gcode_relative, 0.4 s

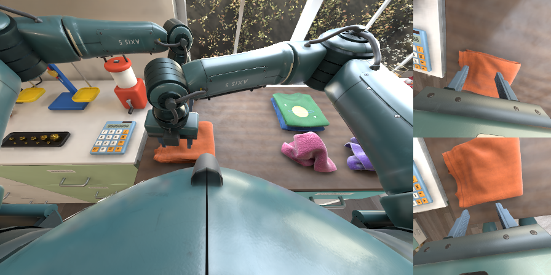R 320 87 900, 12 11 -99, 1 -99 -11, 60. L 476 93 898, -8 11 -99, 2 -99 -11, 60. Base. Head 0 54. Camera 102 0 1235, 58 0 -81, 0 -100 0

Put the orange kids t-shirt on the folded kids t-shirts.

T1 G91 G1 X1.1 Y-31.1 Z-5.0
T2 G91 G1 X-0.9 Y-31.4 Z-4.9
